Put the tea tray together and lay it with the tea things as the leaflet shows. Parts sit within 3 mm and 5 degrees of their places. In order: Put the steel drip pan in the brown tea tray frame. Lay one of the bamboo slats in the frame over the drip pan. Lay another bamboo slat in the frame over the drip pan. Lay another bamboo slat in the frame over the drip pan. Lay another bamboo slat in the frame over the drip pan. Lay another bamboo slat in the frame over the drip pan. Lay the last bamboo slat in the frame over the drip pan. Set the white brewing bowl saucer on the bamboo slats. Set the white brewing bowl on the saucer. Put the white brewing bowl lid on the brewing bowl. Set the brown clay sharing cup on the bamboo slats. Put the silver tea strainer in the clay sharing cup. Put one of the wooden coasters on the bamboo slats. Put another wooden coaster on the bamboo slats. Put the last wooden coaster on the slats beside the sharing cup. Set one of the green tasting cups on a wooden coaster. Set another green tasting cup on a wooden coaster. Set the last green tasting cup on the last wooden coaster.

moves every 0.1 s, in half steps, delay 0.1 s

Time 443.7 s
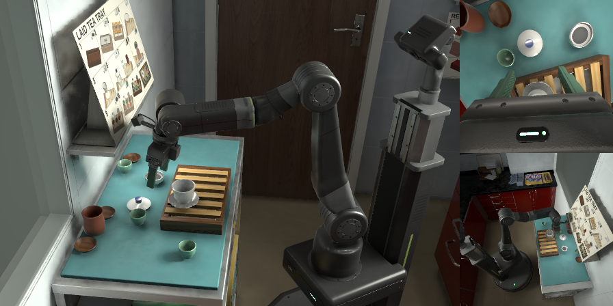C531 R451705548480598505527500596080e555627538

R432558502500492500460
R463550500501494502468
R489534499
R504514499
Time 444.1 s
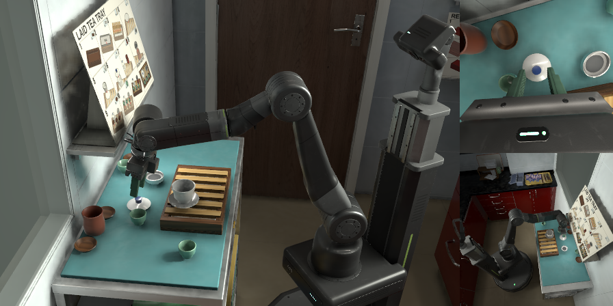C531 R443715548480598505524500597039e544631537

hold
hold
hold
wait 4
R502510499
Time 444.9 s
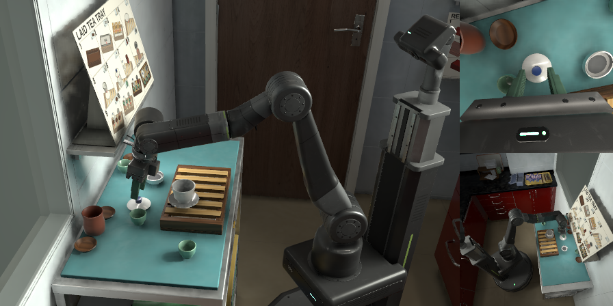C531 R444715548479598505524500597039e544631537

R504520499
R504524499
R502522499
R500516500
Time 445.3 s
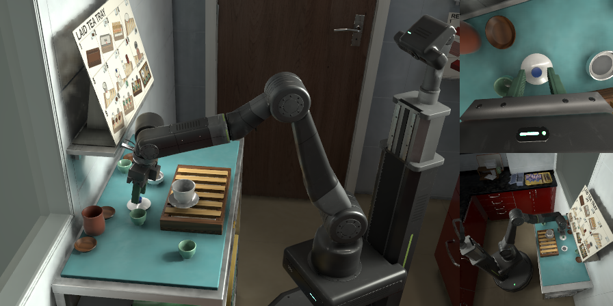C531 R444720548479598505524500597039e543632537

R502510501
hold
hold
hold
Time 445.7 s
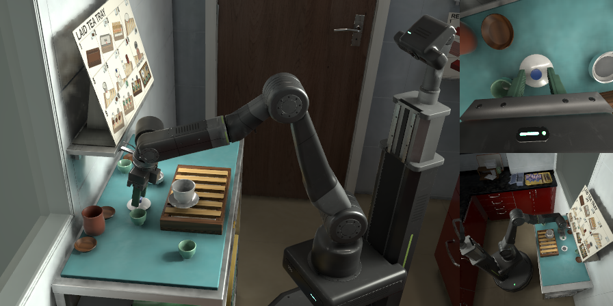C531 R444721548480598505524500597039e542632537

R502498499500500500460
hold
hold
hold
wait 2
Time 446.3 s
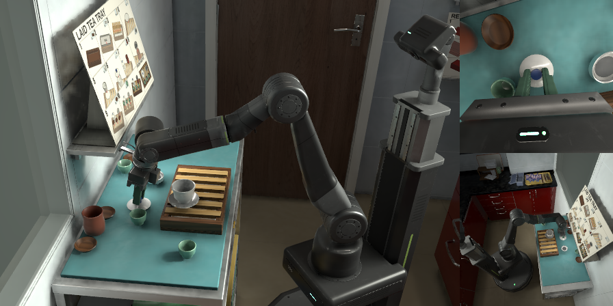C531 R444721548480598505524500597019e542632537

hold
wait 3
R502486499
R504470499
R506448498500502500500
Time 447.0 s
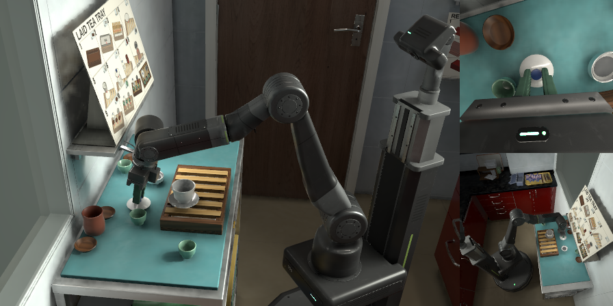C531 R444719548480598505524500597019e543632537

R512430499500504500500
R533422499500512500500
R554422499500520500500
R566426498500522500500
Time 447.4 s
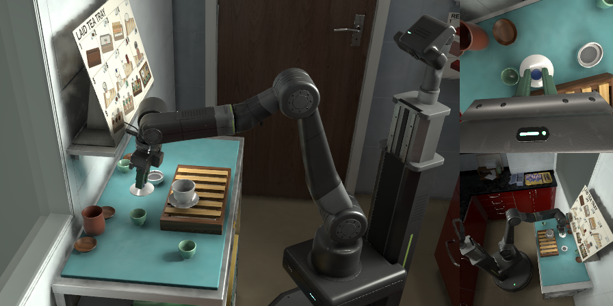C531 R450703548480598507532500595019e552628538

R569430495500522500500
R574438492500526500500
R580448488500528500500
R580468482499530498500
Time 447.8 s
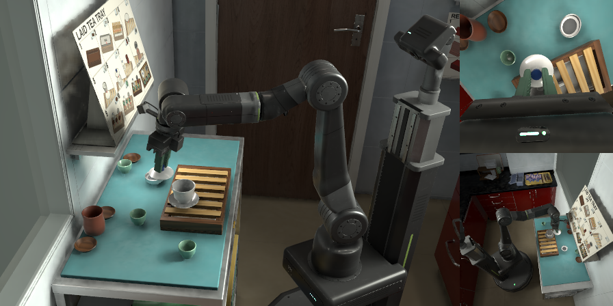C531 R466690546481598510550501587019e569623538

R573486478499530498500
R552504477500530500500
R531516479500528500500
R513522486499520498500
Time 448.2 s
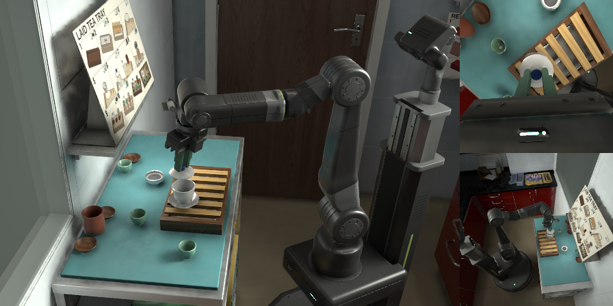C531 R477690541484598514568500574019e578621539

R500520494499510498500
R498514499500504500500
hold
hold
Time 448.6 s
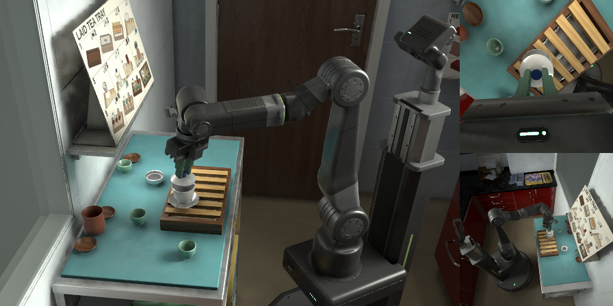C531 R477693540485598515571500570019e577621538

hold
R500506500
R500516500
R502522499
R502520499
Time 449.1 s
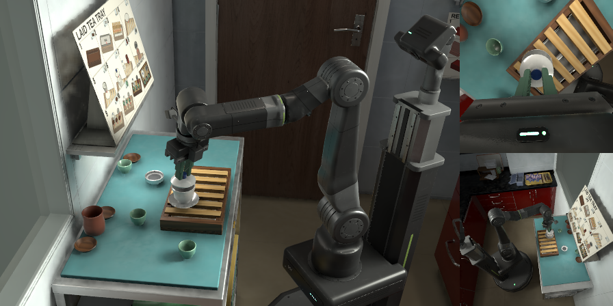C531 R477696540485598515571500570019e576621538

R502514499
R500508500
hold
hold
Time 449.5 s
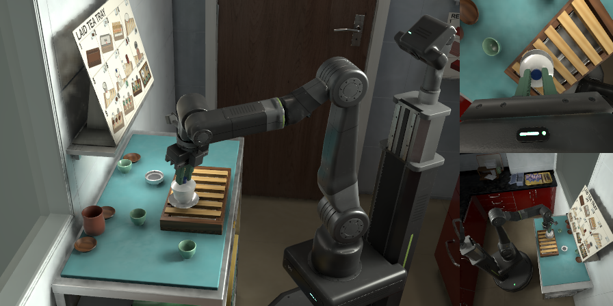C531 R477698540485598515571500570019e576621538

R500500500500500500516
hold
hold
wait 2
R502500499
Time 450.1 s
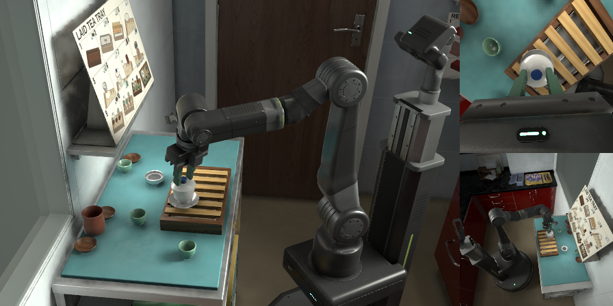C531 R477698540485598515571500570035e575622538

hold
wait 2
R502486499
R497472497500502500500
R472468483505508503500
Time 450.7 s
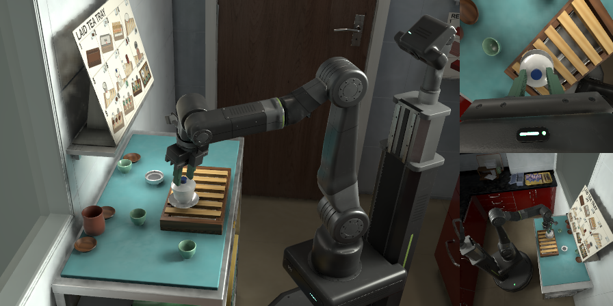C531 R477696540485598515571500570035e576621538

R445472466510516506500
R422486453515518508500
R413504450515518508500
R409526457513518509500
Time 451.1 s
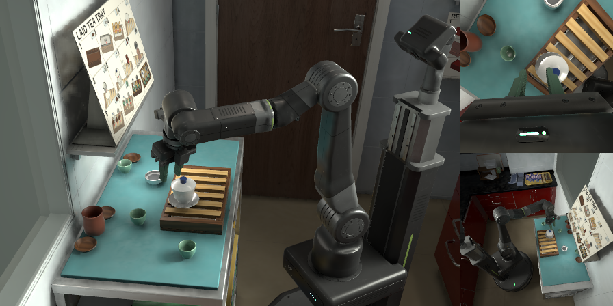C531 R464692533483596524579498562035e561625531

R408542468513518511540
R414548466514518513500
R418544459512516513500
R411526458509512510500
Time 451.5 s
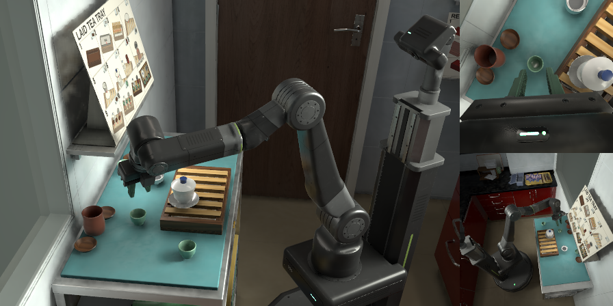C531 R444701524481591536587498550035e542635522

R403510467506508507500
R406502491504506505500
R416502511503504503500
R440506517
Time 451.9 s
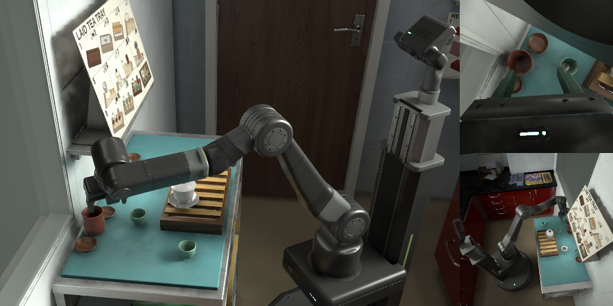C531 R424703519480589541590500544075e524649515

R467512509501500502500
R488506503
hold
hold
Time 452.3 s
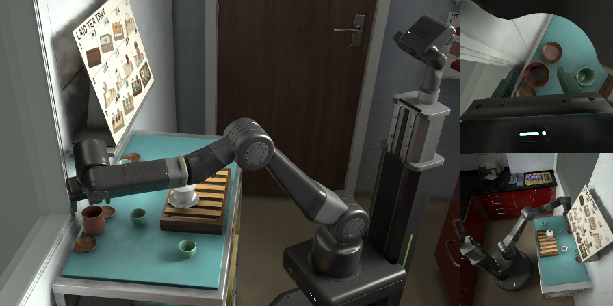C531 R417705521479588542590500544075e519653515

hold
R502518501
R502536501
R501542502
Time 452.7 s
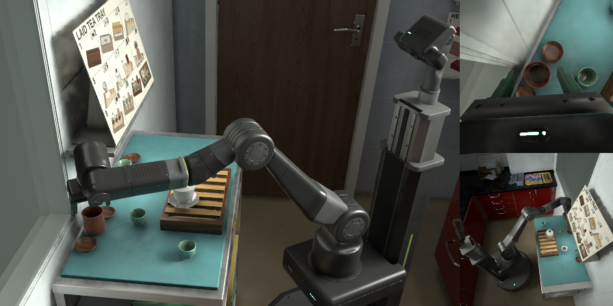C531 R417709521479588542590500544075e519653515

R502538499
R502528499
R502516499
R502506501
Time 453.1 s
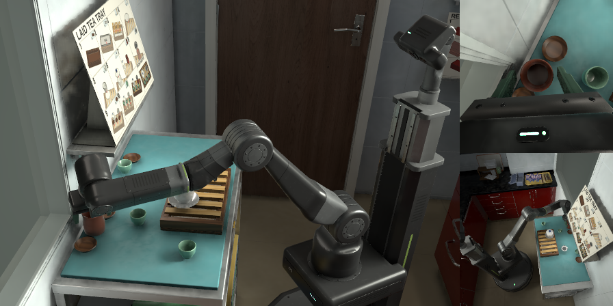C531 R417716521479588542590500544075e519653515

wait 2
R502498499500500500460
R502498499500500500460
R502500499500500500460
hold
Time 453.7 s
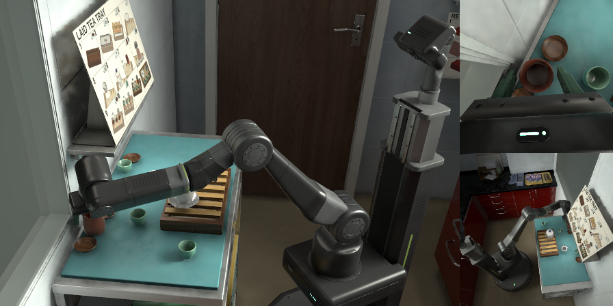C531 R417716521479588542590500544072e519653515

R502498501500500500460
R502498501500500500460
R502498499500500500490
R502498499500500500490
R502498499500500500490
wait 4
R504486501
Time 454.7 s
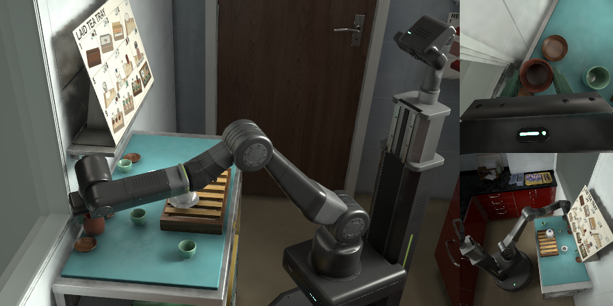C531 R417716521479588542590500544055e519653515

R515472502500502500500
R542460501502504499500
R570454497502508501500
R592458501502510501500
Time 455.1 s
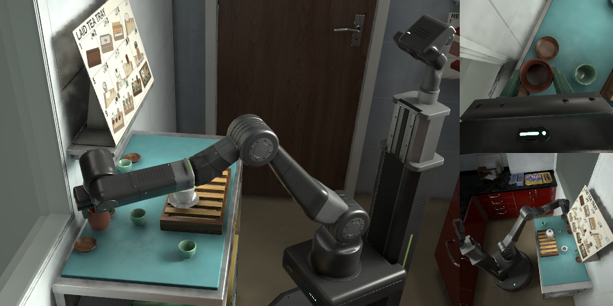C531 R425709521481588544591500541055e526647516

R603466511500510500500
R600480536499510498500
R588490563499510498500
R569496584500510500500
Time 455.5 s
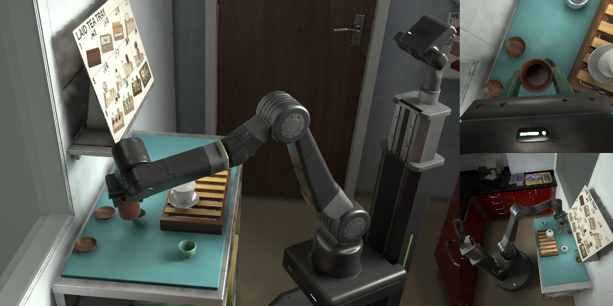C531 R446705528484588545594500535055e543634522

R554496597500510500500
R539494603500512500500
R530490606500512500500
R535488602500512500500
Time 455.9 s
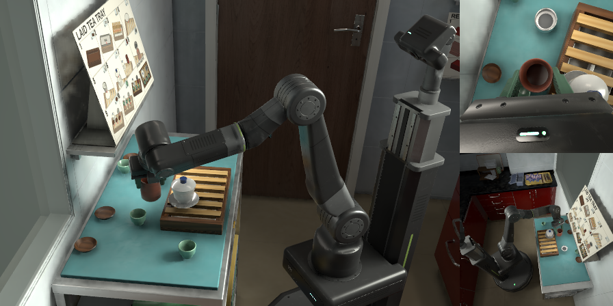C531 R455704550487588546596500527055e551629531

R549484594500514500500
R572480573500516500500
R590480554500518500500
R590488547500516500500
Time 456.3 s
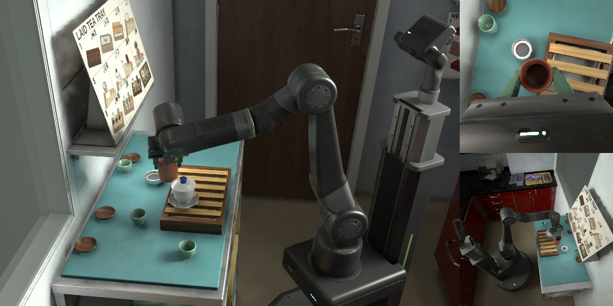C531 R469700567492588546599501516055e562624538

R577500551500514500500
R549508540500510500500
R524510526500506500500
R508508512
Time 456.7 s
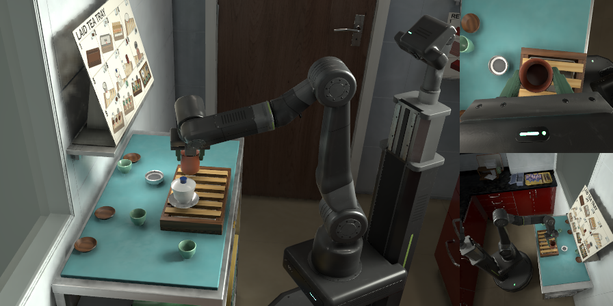C531 R480702575495588547600501508055e570622540

R503502503
hold
hold
R500506500
R500512500
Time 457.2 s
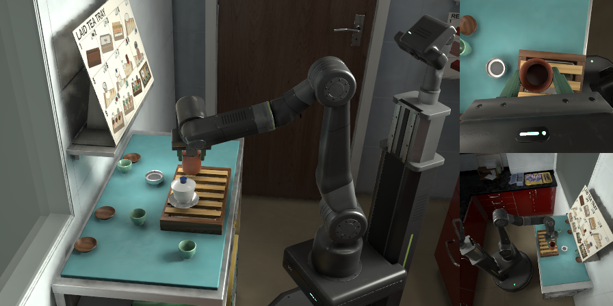C531 R481702576496588547600501508055e570623541

R502514499
R502508499
R502506499
hold
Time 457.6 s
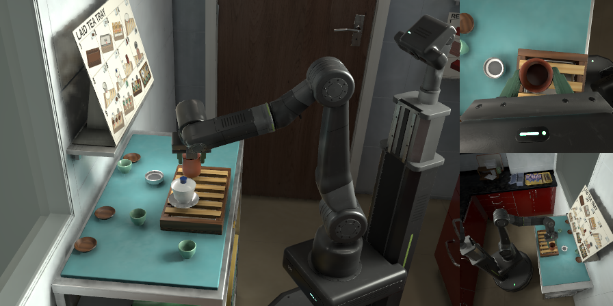C531 R481705576496588547600501508055e569623540

R500502500
R500500500
hold
hold
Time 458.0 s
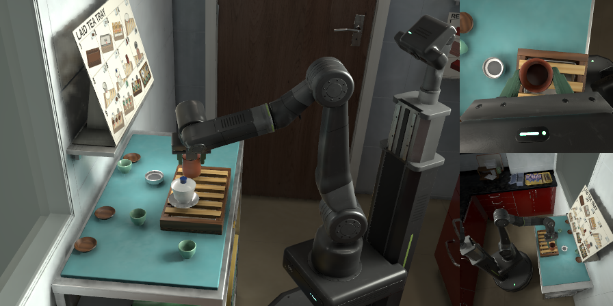C531 R481705576496588547600500508055e569623540

R502500499500500500516
hold
hold
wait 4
R500500500
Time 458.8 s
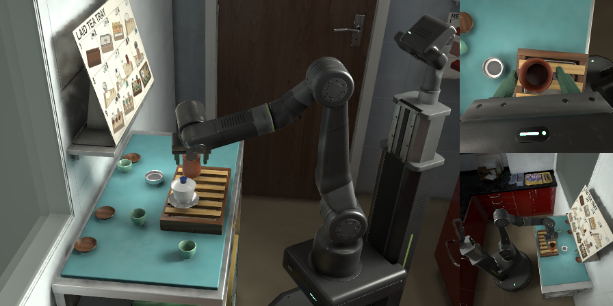C531 R481706576496588547600500508071e569623540

hold
hold
hold
R502486499
R502470499
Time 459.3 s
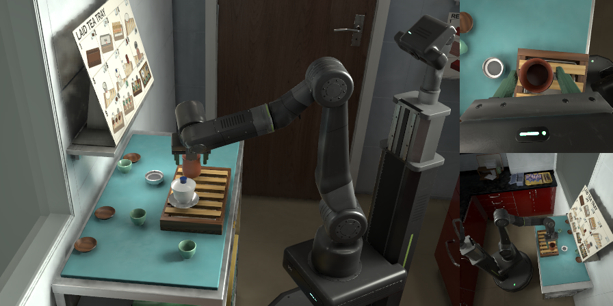C531 R481705576496588547600500508071e569623540

R508446498498498501500
R509430495496496499500
R499432496491486496500
R479450498484478494505
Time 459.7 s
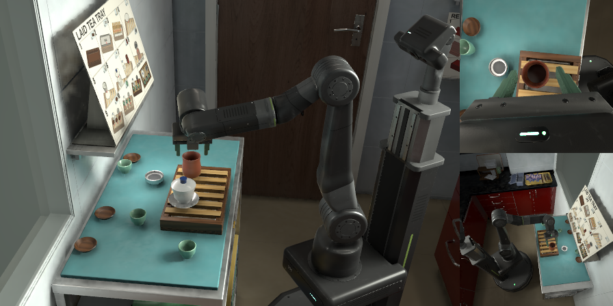C531 R481693575495589544599500511071e574622541

R447480504481476493500
R420506512484476494500
R411532515488476495500
R421550514488478495500
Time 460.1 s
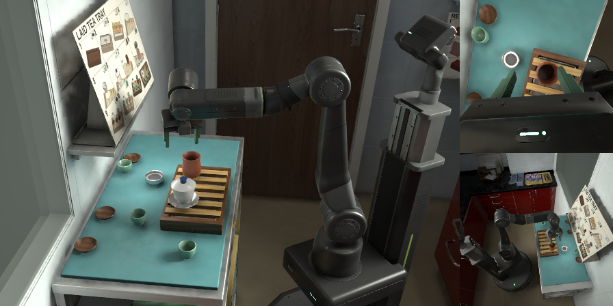C531 R468691577493595532596498529076e560625543

R442570508489480497500
R459582503487484499500
R463576502490488501500
R462564504492492500500
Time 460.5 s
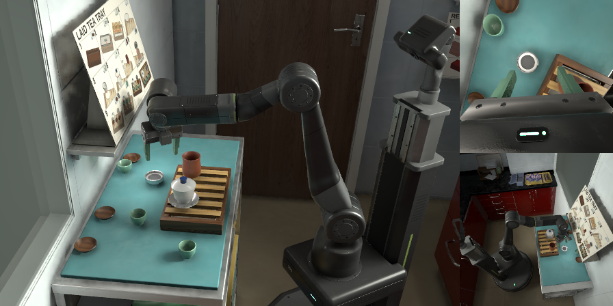C531 R456706579491597522591499542076e547630545

R476548503
R492532500498500501500
R502514499
R504502499
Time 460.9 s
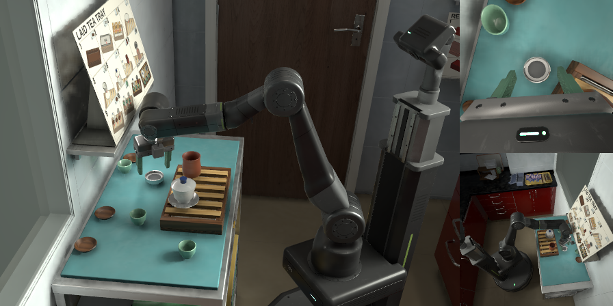C531 R451716579491598519590500544076e542633546

hold
hold
R502508499
R504520499
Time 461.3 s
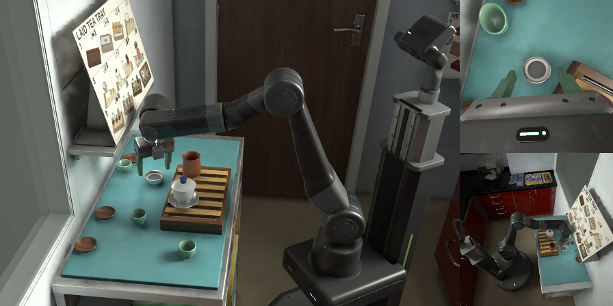C531 R451716579491598519590500544076e542633546

R504526499
R502522499
R502516499
R502510499
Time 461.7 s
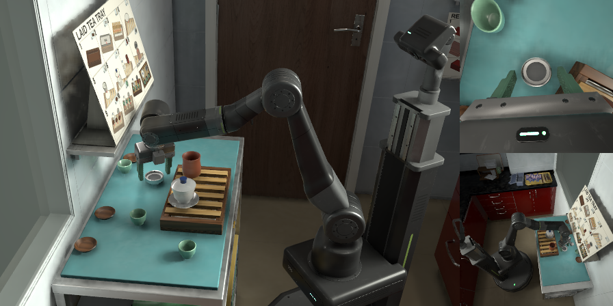C531 R451722579491598519590500544076e540633546

hold
hold
R502498499500500500460
R502498499500500500460
R502498499501500502460
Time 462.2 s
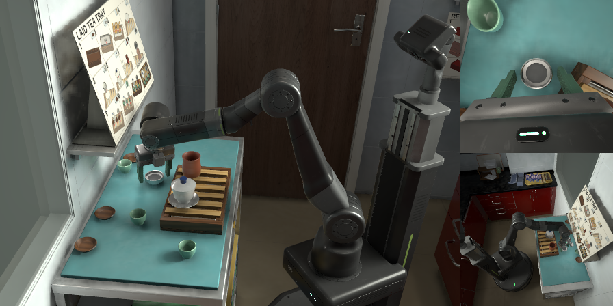C531 R451723579491598519590500544076e540633546

hold
R504498499500500500460
R502498499500500500490
R502498499500500500490
R502498499500500500490
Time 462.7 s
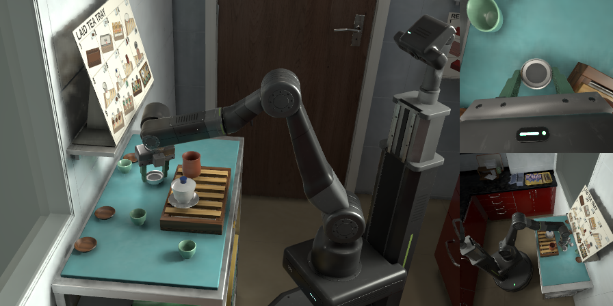C531 R451723579491598519590500544056e540633546

hold
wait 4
R502486499
R504472499
R507450496500498500500
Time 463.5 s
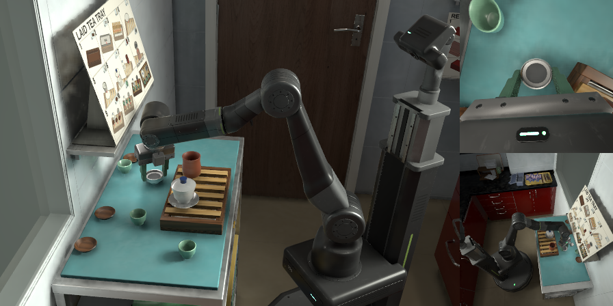C531 R451720579491598519590500544056e541633546

R512434492500496500500
R530424488500494500500
R545426483500492500500
R544420486500492500500
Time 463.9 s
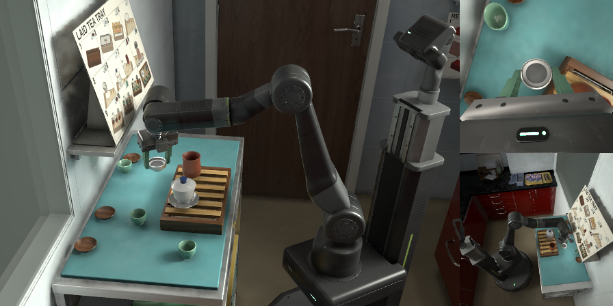C531 R457705577490598518588500548056e550629545

R537420490500492500500
R552438492500492500500
R574460492500492500500
R583478493500492500500
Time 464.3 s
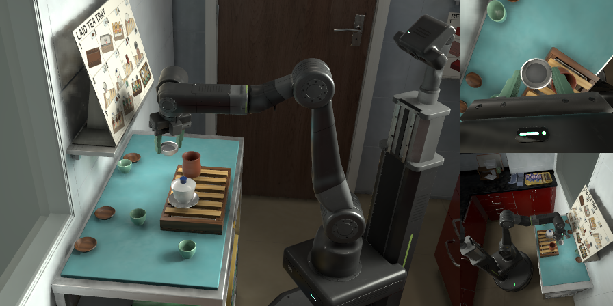C531 R468692575488598518585500553056e564624544

R577490499499492498500
R554500501
R531504500500498500500
R512504499
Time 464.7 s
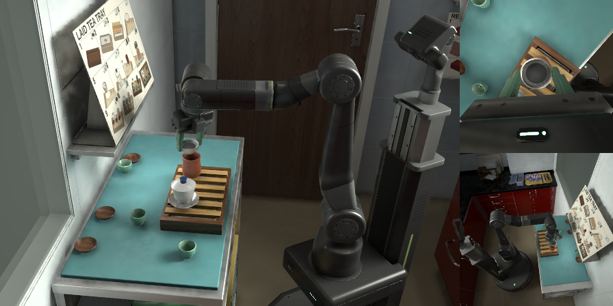C531 R480692575488598517583500556056e576621543

hold
R502500499
hold
R502500499
R500506500
R501514502
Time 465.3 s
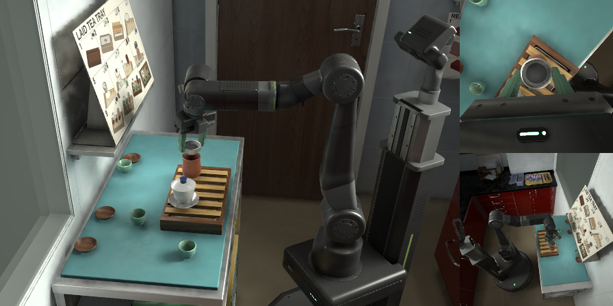C531 R481692575488598517583500556056e576621543

R501520502
R502522499
R502520499
R502516499
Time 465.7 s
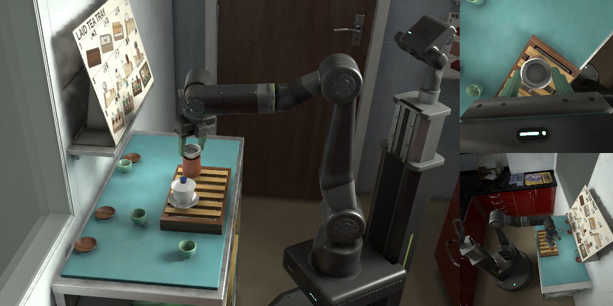C531 R481697575488598517583500556056e575621543

R502510499
R501504498
hold
R500500500
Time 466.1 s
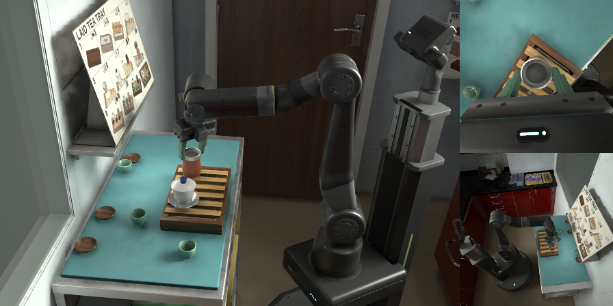C531 R481699575488598517583500556056e575622543

R500500500
hold
R502500499500500500516
hold
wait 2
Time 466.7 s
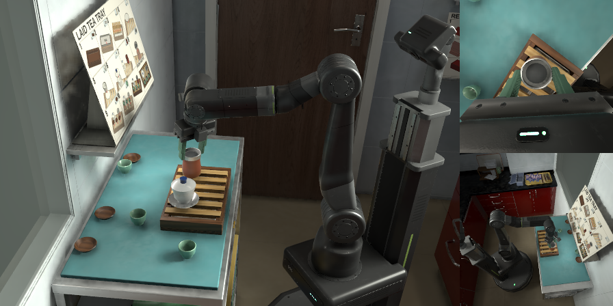C531 R481699575488598517583500556072e575622543

hold
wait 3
R499486498
R500472494
R498468463500494500500
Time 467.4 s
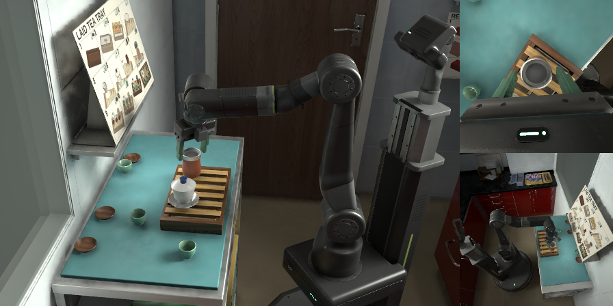C531 R480697575488598517583500556072e575621543

R493474429500488500500
R480488408500482500500
R467504405500480500504
R448530419499480498500
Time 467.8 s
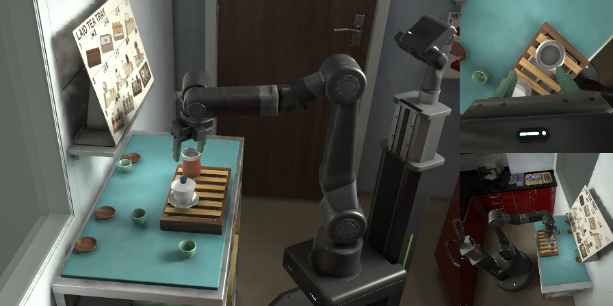C531 R477693560487598516576500564072e575622541

R430548436499480498500
R421552441498482501500
R423546434499482502500
R431538424499484502500
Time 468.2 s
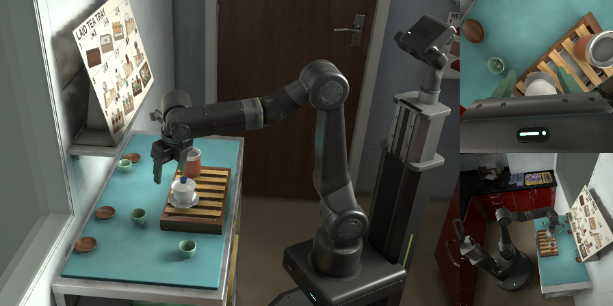C531 R460704543485598514565499576076e559626536

R435530416498486501500
R439522409500486500500
R443518406501484502500
R441516408499484502500
